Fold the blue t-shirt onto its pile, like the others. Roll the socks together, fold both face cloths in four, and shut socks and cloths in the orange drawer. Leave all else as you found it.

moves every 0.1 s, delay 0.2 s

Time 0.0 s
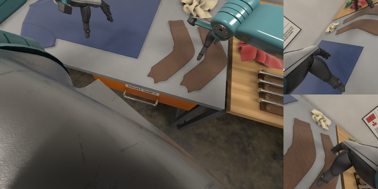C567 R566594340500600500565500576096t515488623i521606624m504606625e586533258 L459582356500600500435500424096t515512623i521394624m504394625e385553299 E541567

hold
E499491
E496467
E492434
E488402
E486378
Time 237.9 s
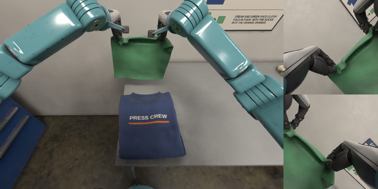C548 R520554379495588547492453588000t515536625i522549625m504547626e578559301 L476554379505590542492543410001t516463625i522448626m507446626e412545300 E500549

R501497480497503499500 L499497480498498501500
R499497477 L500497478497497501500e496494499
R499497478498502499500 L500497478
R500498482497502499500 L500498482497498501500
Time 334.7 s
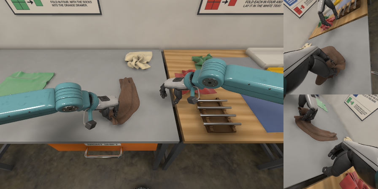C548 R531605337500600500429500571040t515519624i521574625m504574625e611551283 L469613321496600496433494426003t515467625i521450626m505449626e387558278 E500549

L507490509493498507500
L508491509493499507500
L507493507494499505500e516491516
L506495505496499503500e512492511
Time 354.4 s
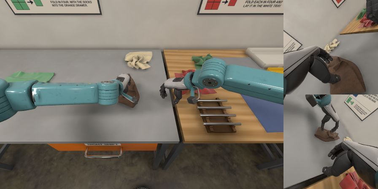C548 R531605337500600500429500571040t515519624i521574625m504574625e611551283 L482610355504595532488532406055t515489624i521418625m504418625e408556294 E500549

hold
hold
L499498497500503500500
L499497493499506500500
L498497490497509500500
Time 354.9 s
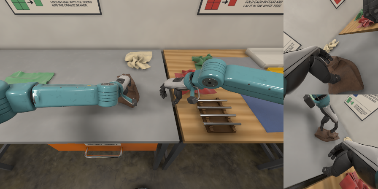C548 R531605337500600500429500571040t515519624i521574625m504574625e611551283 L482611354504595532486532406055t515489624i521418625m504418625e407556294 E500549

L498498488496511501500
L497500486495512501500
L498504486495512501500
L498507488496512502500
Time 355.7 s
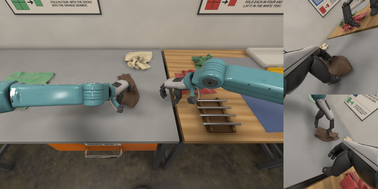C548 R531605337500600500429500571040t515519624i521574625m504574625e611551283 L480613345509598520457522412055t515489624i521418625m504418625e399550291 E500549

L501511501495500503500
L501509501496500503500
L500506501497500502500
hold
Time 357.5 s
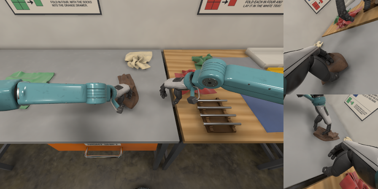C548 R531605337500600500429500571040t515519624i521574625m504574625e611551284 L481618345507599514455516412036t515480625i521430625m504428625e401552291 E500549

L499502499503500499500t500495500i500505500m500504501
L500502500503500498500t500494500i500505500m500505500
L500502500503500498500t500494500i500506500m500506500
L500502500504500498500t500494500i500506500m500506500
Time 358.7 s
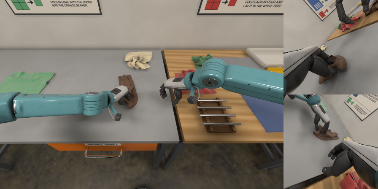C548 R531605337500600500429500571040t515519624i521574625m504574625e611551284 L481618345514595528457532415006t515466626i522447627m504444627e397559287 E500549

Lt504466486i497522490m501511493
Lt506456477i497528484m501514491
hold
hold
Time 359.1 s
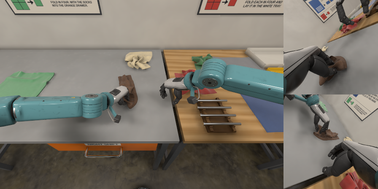C548 R531605337500600500429500571040t515519624i521574625m504574625e611551284 L481618345516594531457534416003t515466625i521448626m504447626e396560286 E500549

Lt505458478
hold
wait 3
R499500501501498501500t500505500i500495500m500495500 L500502497499498501500
R498499501502497503500 L501499494497496501500e503496504
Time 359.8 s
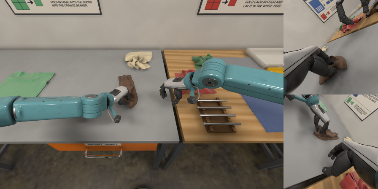C548 R531605337500600500429500571040t515519624i521574625m504574625e611551284 L481618345516594531457534416002t515465625i521448626m506447626e396560286 E500549

R497499501503495504500t500505500i500495500m500495500 L502496490495495502500
R496498501504493505500t500504500i500495500m500495500 L503493488495494502500
R496499502505493505500t500504500i500495500m500495500 L503491488494493503500
R495499502505493505500t500504500i500495500m500495500 L503490489493492503500
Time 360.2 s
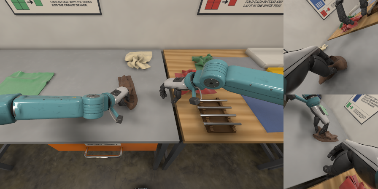C548 R530604337495600504425493565028t515525624i521568625m504568625e613551282 L481617341511596526463529412002t515465625i521448626m506447626e398558287 E500549

R495500503504493505500t500504500i500495500m500495500 L503489490491492503500
R495500503504493506500t500504500i500495500m500495500 L503487491489491503500
R495500503504493506500t500504500i500494500m500495500 L502487492487491504500
R494500503503493505500t500504500i500494500m500495500 L502488494487491504500
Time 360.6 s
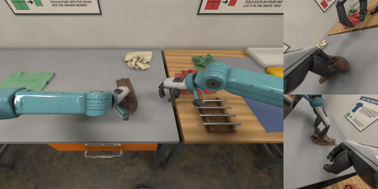C548 R528604338488599509420485558019t515529624i521563626m504562625e613552281 L482613337506598517471518406002t515465625i521448626m506447626e400556290 E500549

R493501503503493505500t500505500i500494500m500495500 L501493498487492503500e513487510
R494501503503494505500t500505500i500494500m500495500 L501496502487492502500
R494501503502494505500t500505500i500494500m500495500 L500498506487492502500i497528485
R494501503502495504500t500505500m500495500 L500499509486493502500
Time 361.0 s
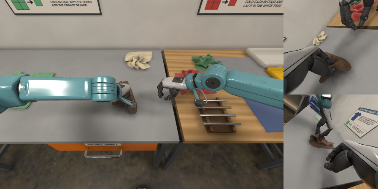C548 R525604340478597512416475547005t516535624i521555626m504555625e613555281 L482609334500600496485496401002t514465625i521449626m506447625e407550295 E500549

R494501503502495504500t500505500 L500499511486493501500
R494501502502495505500t499505500 L500499512486493501500
R494501502502495505500t500505498i500496498m500498499 L499500513487494501500
R493502503502495504500t501513495i499491496m500496498 L499501513487494501500
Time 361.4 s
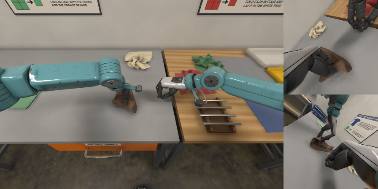C548 R522604341470595513414468540000t515540625i521551626m504551625e611557281 L482608338500597475496475403002t514465625i521449626m506447625e413548298 E500549

R493502504502495504500t502518493i498487495m500494497 L499503513487494500500
R492502503502495505500t502512495i499491496m500497498 L499506514488494500500
R493501503502495505500t501502499i500497499m501500500 L498509515488495500500
R492501503502495505500t501500499i501499499m501501500 L498511515489495500500
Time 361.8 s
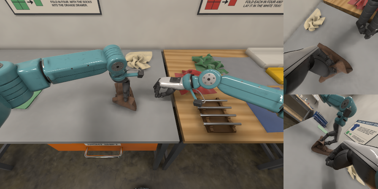C548 R518605342463592513414461532000t514543624i520550626m504548624e609562282 L482609342502590457504457410002t514466625i521450626m506447625e420549301 E500549

R493502502502496504500t501502499 L498510513491496499500
R495502501501498503500 L499507509494497499500
L500504504497499500500m499513493
R500500500500499501500
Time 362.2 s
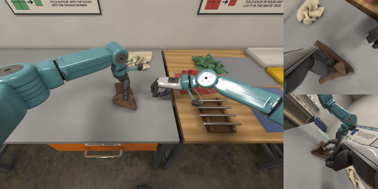C548 R515605343458590513414456526000t514540624i521548625m505549624e607566282 L481613347506584446508446417002t514466625i521450626m506447625e427551302 E500549

hold
R500500500500500500500
Rt501503499
hold
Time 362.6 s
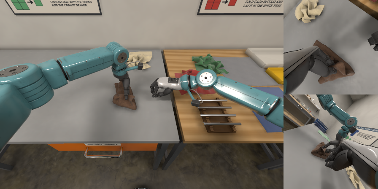C548 R515605343456589513415454526000t514539624i521548625m505549624e606567282 L482613347506583445509444417002t514466625i521450626m509448625e429551302 E500549

Ri501501500
Rt500503499
R500500501
Ri500502500
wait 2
L498500501506499501500t506462481i497523488m496510494
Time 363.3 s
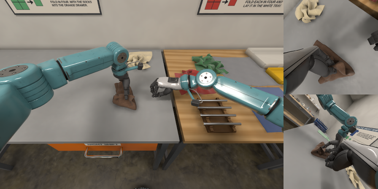C548 R515605344456589513415455526000t514539624i522548625m505549624e606567282 L482613347506583445509444417002t514466625i521450626m509448625e429551302 E500549

L497500501513497502500t503483493i499502498m496499498e482495497
L497500502516497502500t501509499i500482500m497484500
L498500502515498501500t502519500i500476500m499478501
L498501503514498501500t502522500i500477499m499478500
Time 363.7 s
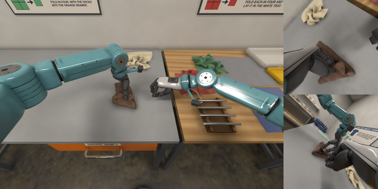C548 R515605344456589513415454526000t514539624i521548625m505549624e606567282 L481614348505589455512455411004t513465624i521447626m505445625e426551302 E500549

L498501504514497502500t501514500m499488500
L498501504513497502500t500504500i500495500m500494500
L497500504512497502500t500499500
L497500504511497502500i500501500m500500501
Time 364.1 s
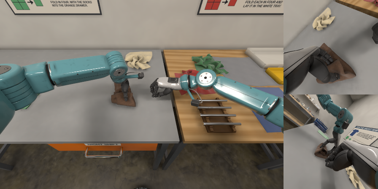C548 R515605344456589513415454526000t514539624i521548625m505549624e606567282 L480614351504597478517477404048t515485624i521422625m504422625e419550300 E500549

L497501504511498502500i500501500m500501500
L497501503510498502500m500502500
L497501503509497502500e499499500
L497500504509497502500
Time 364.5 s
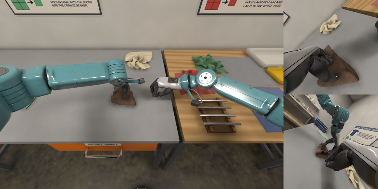C548 R515605344456589513415454526000t514539624i521548625m505549624e606567282 L479614353502600492520492402046t516483624i521423625m504422625e418551300 E500549

L498500505509497502500
L497500504508497502500
L497500503507498502500
Rt500502498 L498500501504499502500
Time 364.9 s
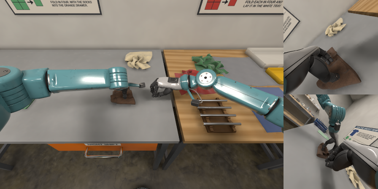C548 R515605344456589513415455526000t514539624i521548625m505549624e606567282 L477614355499600506525506403045t516483624i521423625m504423625e418551299 E500549

hold
Rt500502499i501503500
hold
R499501501
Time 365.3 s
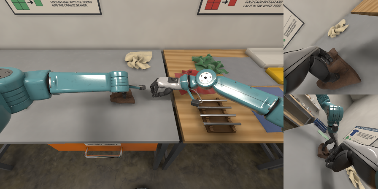C548 R515605344456589513415455526000t514539623i522548625m505549624e606567282 L476614356497599510526510404045t516483624i521423625m504423625e418552299 E500549

R493501505500498501500t501503499e492500507
R485500511500495502500
R478500516501492503500i500502500
R473501518501491503500i500502500
R471502517501490504500
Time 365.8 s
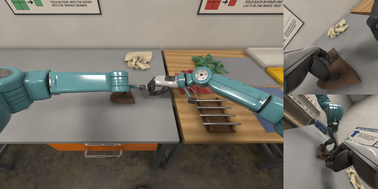C548 R510605348453588510414452520000t514539623i522548625m505549624e599569286 L476614356497599510526510404045t516483624i521423625m504423625e418552299 E500549

R472502515501491504500
R473503511501493503500
R473502508501495501500
R474502506501496500500 Lt499500500
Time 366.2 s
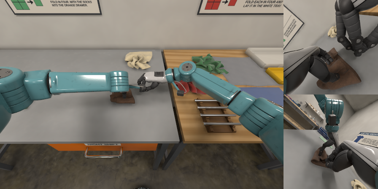C548 R497606354448585505415447508000t514539623i522548625m505549624e581572293 L476614356497599510526510404045t516483624i521423625m504423625e418552299 E500549

R476503505500497500500
R481504503500498500500
R487505502500498500500
R493507501
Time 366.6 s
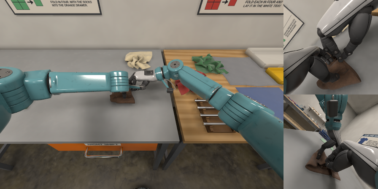C548 R488607355447585502415447504000t514539623i522548625m505549624e571571296 L476614356497599510526510404045t515483624i521423625m504423625e418552299 E500549

R496509500t501510497i500495497m500497499
R498513500t503524491i498485493m500492497
R499515500t506536481i496478487m501488494
R498513500t507536480i496478486
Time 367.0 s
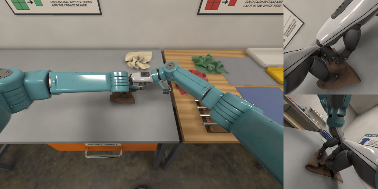C548 R485611356447585501415447503000t513540623i522546624m505548624e565571296 L476614356497599510526510404045t515483624i521423625m504423625e418552299 E500549

R499509500i497477486
R500505500t508530482i497481488
hold
Rt508530483
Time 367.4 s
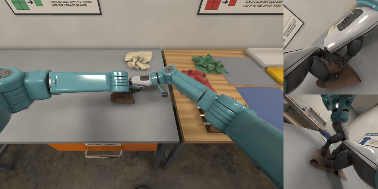C548 R485616356447585501415447503000t512547621i521542622m502548625e561573296 L476614356497599510526510404045t515483624i521423625m504423625e418552299 E500549

Ri497481488
Lt500502500i500497500m500497500
L500498500501500500500
L499495500502501500500i500498500m500498500
L498492499502502500500
L498491497502503500500
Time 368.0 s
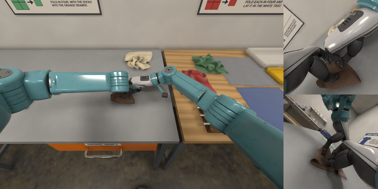C548 R485616356447585501415447503000t512548621i521543623m502549625e561573296 L476614356497599511526511404049t515485624i521421625m504421625e417551299 E500549

L499489495503504501500
L498487494504505501500
L498488491505506501500
L499491487506507501500e488493496
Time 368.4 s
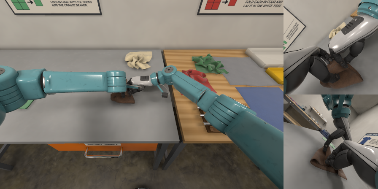C548 R485616356447585501415447503000t512548621i521543623m502549625e561573296 L476609354497599515521515403049t515485624i521421625m504421625e414549298 E500549

L500497483507508501500
L501503480507508501500
L502510482506507501500
L502512489505505500500
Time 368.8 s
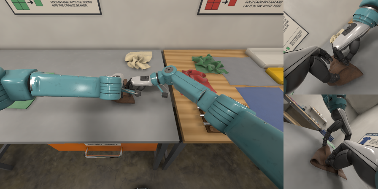C548 R485616356447585502415447503000t512548621i521543623m502549625e561573296 L475607349498597525510525404049t515485624i521421625m504421625e409549296 E500549

L501512494503503500500
L501509498
L501505499
hold
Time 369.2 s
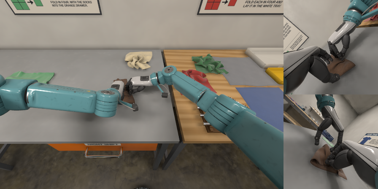C548 R485616356447585501415447503000t512548621i521543623m502549625e561573296 L476611345499595531504531405049t515485624i521421625m504421625e408553295 E500549

L500500500
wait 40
L497501500500498500500
L495503500499496500500
L496506501497495500500
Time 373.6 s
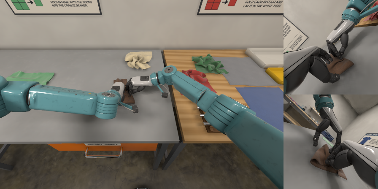C548 R485616356447585501415447503000t512548621i521543623m502549625e561573296 L476612345499595531505531405049t515485624i521421625m504421625e408553295 E500549

L498508501496496500500
L499510501495497500500e503500502
L499510501495499499500e502499501
L499509501496500499500
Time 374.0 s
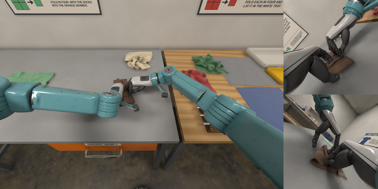C548 R485616356447585501415447503000t512548621i521543623m502549625e561573296 L474615345497597525510526404049t515485624i521421625m504421625e409554295 E500549

L499507501497500500500
L500505500498500500500
L500503500
hold
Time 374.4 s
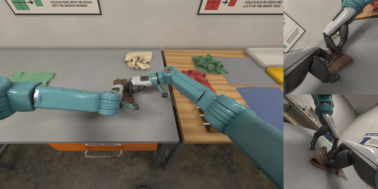C548 R485616356447585502415447503000t512548621i521543623m502549625e561573296 L474618345498598522510522403050t515485624i521421625m504420625e409554296 E500549

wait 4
Lm499501500
hold
hold
hold
Lm500501501
hold
hold
L499502501t500497500i500503500m500504500
L499502502500500500500t500495500i500505500m500506500
L499503502501500500500i500505500
L500503501501500501500t500496500i500505500m500506500
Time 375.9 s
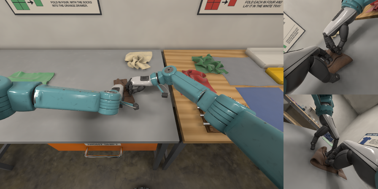C548 R485616356447585502415447503000t512548621i521543623m502549625e561573296 L474617346498598522510522403045t515483624i521423625m504423626e409554296 E500549

L500503500501500501500t500496500i500505500m500506500
L500503500502500500500t500496500i500505500m500506500
L499503499502500500500t500496500i500505500m500506500
L499503499502500500500t500496500i500505500m500506499
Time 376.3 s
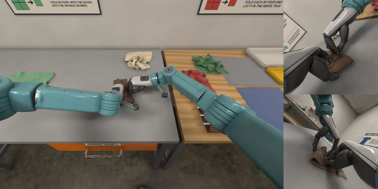C548 R485616356447585502415447503000t512548621i521543623m502549625e561573296 L474617346497597525510525404035t515478624i521428625m504428626e410555296 E500549

L500503500503500500500t500496500i500505500m500506499
L500503500503500501500t500496500i500506500m500506500
L500503499503500501500t500496500i500506500m500505500
L500503499503500500500t500496500i500507500m500505500
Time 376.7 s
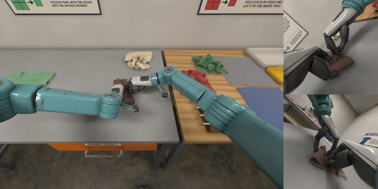C548 R485616356447585502415447503000t512548621i521543623m502549625e561573296 L474617347497595530510530405026t515474624i521433626m504434625e410556295 E500549

L500503500503500500500t500495500i500507500m500506500
L499503500504500501500t500495500i500508500m500506500
L499504500504500501500t500495500i500509499m500506499
L500504499504500501500t499494500i500510499m500507499
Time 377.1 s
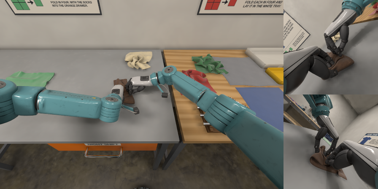C548 R485616356447585502415447503000t512548621i521543623m502549625e561573296 L474617347496594535510535407017t516470625i521438627m504439626e410557295 E500549

L500504499504500500500t499494499i500505498m500507499
L499504500504500500500t500493499m500507499
L499504501504500501500t500496499i500506498m500502499
L499504501504500501500t501483494i499515495m500506496e502502501
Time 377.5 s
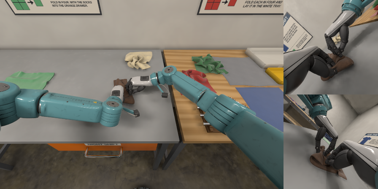C548 R485616356447585502415447503000t512548621i521543623m502549625e561573296 L474617348496591541510542410010t515467625i521442626m504443626e410559295 E500549

Lt503469487i498524490m501510494e502500501
R500500501 L499503501501500500500t505461479i497530485m501514492
Lt505462480m501514493
hold
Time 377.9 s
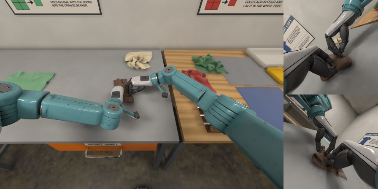C548 R485616356447585502415447503000t512548621i521543623m502549625e561572296 L474617348496589545510546412005t515465624i522445626m505444625e411559295 E500549

hold
Lt505462480i497530485m500514493
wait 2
Lt505461479i497530484m500514493
hold
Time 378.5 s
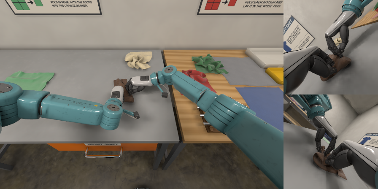C548 R485616356447585502415447503000t512548621i521543623m502549625e561572296 L474617348496589546510546412005t515464624i521445627m505445625e411559295 E500549

hold
hold
Lm502514493
hold
hold
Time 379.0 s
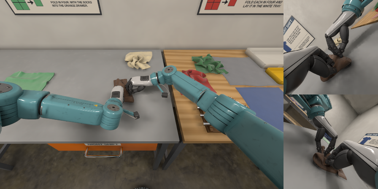C548 R485616356447585502415447503000t512548621i521543623m502549625e561572296 L474617348496589546510546412004t515465624i522445627m504445625e411559295 E500549

hold
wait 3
R503497500
R506493500
R510490500e519497501 Li496530484
